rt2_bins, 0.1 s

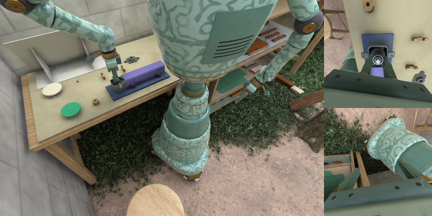R -24 -345 643, 11 45 -89, -53 78 32, 110. L 170 359 872, 0 0 -100, 100 -4 0, 28. Base. Camera -528 355 1408, 60 -21 -77, -34 -94 -1

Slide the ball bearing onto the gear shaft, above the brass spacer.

0 128 128 128 128 128 128 0 128 128 125 128 128 128 212 128 128 128
